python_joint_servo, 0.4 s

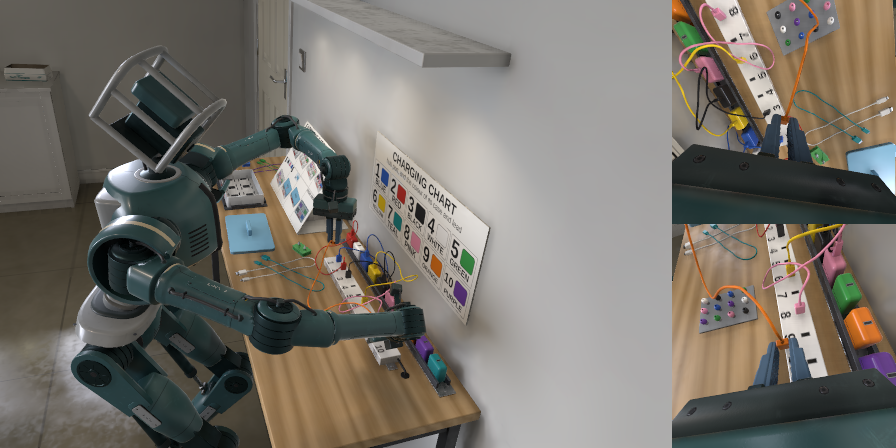R joints 83 22 -99 50 -42 76 -94, 558 -75 65, -25 64 -72, 93 36 0, 16. L joints 107 47 -99 109 -79 86 -43, 436 175 179, 4 -5 -100, -97 25 -5, 11. Torso joints 307. Base. Camera 440 -1056 910, 0 87 -49, 100 4 6
right.servo_j([1.451, 0.388, -1.736, 0.871, -0.734, 1.322, -1.647])
right.gripper.move(0.016)
left.servo_j([1.862, 0.813, -1.722, 1.904, -1.372, 1.501, -0.748])
left.gripper.move(0.011)
torso.move(0.307)
base.move(0.000, 0.000, 0.000)

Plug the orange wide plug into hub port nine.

right.servo_j([1.447, 0.367, -1.734, 0.841, -0.734, 1.329, -1.655])
right.gripper.move(0.000)
left.gripper.move(0.000)
